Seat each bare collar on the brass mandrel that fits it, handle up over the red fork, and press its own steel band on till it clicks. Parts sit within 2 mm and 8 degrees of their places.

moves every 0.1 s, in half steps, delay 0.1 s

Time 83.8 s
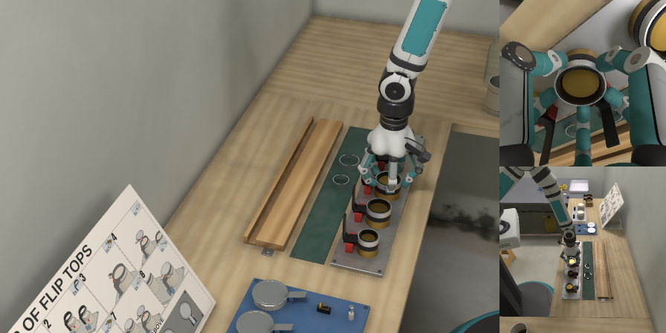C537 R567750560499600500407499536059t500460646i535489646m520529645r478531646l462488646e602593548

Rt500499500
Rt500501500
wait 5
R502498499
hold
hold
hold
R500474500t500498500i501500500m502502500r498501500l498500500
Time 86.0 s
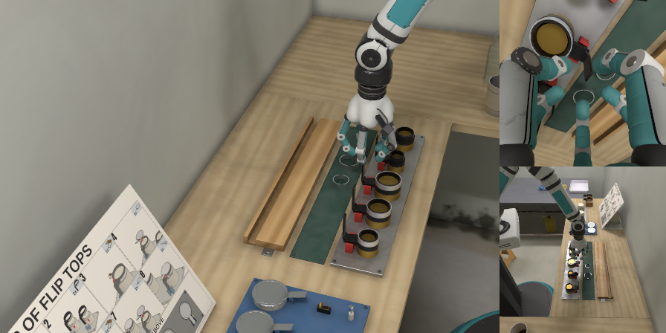C537 R554735567500600500429500571046t500469646i529490646m518525646r482525646l471491646e608588547

R457506525500540500500
R462516522500536500500
R469528519501530502500
R483540511501518502500l499500500
R495542503
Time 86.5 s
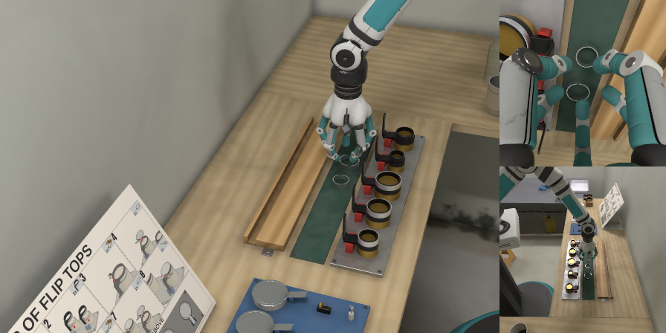C537 R543739573500600500457500590048t500468647i530491647m518525646r481526646l470490647e601595551

R502526499
hold
hold
hold
R501518502
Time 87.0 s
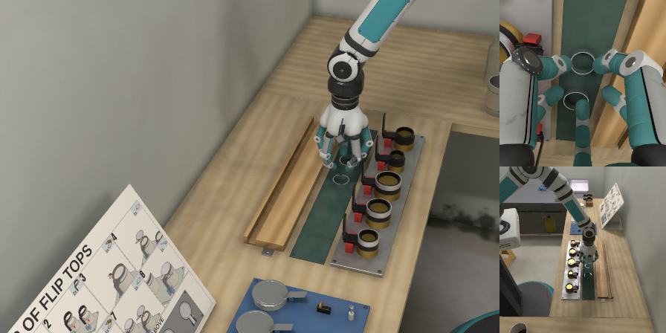C537 R542745573500600500459500591048t500468647i530491647m519525646r481526646l470490647e598599552

R501540502
R500554500
R502554499
R502544499
R504532500
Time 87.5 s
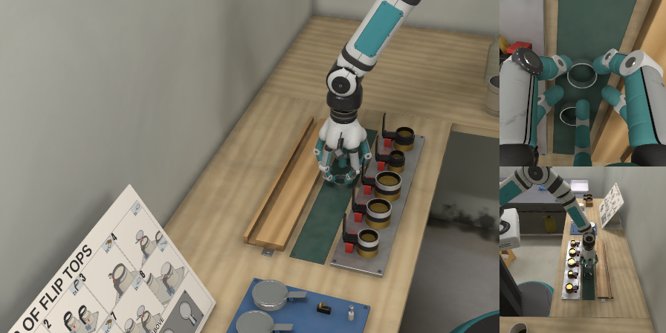C537 R542755574500600500459500591048t500468647i530491647m519525646r481526646l470490647e593606554

R503516501
hold
hold
Rt500503500i498500500m499499500r501499500l502501500
Rt500506500i495501500m497496500r503496500l505502500
hold
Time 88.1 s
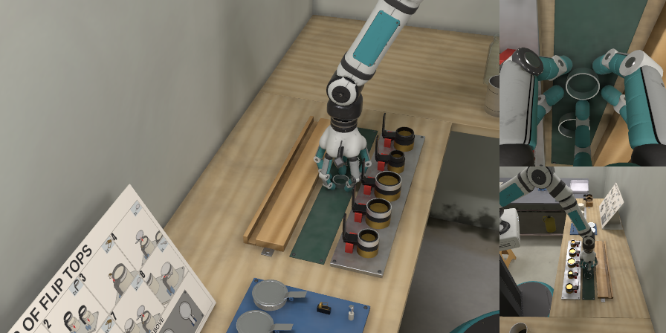C537 R542759574500600500459500591047t500469647i529491647m518525646r481525646l470490647e591609555

Rt500506500i495502500m497496500r503496500l505502500
Rt500506500i495502500m497496500r503496500l505502500
Rt500506500i495502500m497496500r503496500l505501500
Rt500502499i498501499m499499499r501499499l501500499
Rt500504497i494502497m496495497r504495497l506502497
Rt500507495i489503494m494491494r507491494l510503494
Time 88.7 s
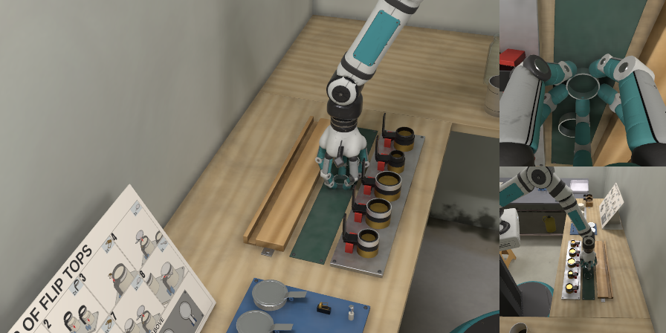C537 R542759574500600500459500591036t500475647i524492647m515521647r484521647l475492647e591609555

Rt500509496i487504494m492489494r508489494l513504494
Ri488504494m493489494
Rm493490495r507490495l511504495
hold
hold
R502480499
